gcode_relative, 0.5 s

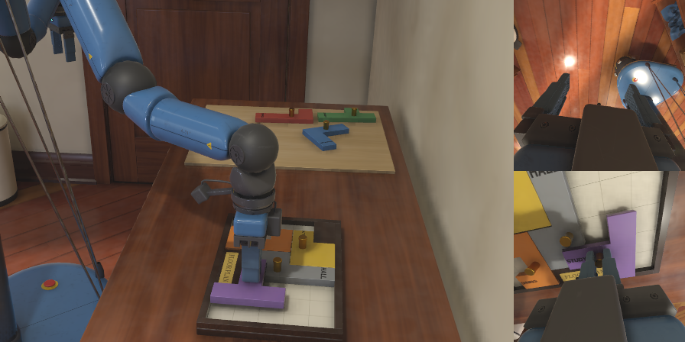R 168 -742 791, 0 0 -100, -67 -74 0, 15. L 325 486 844, 0 0 -100, 0 -100 0, 94. Base. Camera -372 -1491 1424, 53 73 -44, 81 -58 2

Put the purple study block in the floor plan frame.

T1 G91 G1 X-0.2 Y1.0 Z-9.0 A0.0 B0.0 C0.0 S0.0
